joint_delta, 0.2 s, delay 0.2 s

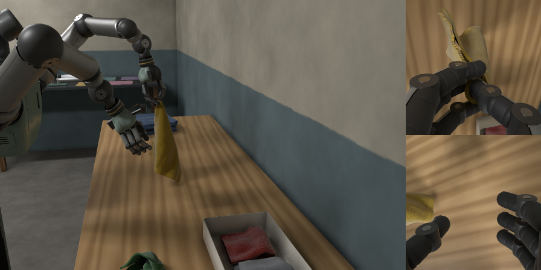R joints 138 41 -122 136 -58 -8 -71, 507 -142 269, 55 14 -82, -21 -93 -30, 50, tips 0 -34 145, 23 33 147, 0 33 147, -23 33 147. L joints 138 24 -119 95 -71 32 -26, 579 127 359, 21 -5 -98, 97 -8 22, 0, tips 0 4 145, 23 3 144, 0 -13 148, -23 4 144. Torso joints 705. Base. Camera 458 -1401 674, 19 94 -29, 98 -20 0

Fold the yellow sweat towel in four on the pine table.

R492539480540524427359501t500500500i500500500m500500500 L563390423433474538473500t500485491i500500500m500514495r500501499
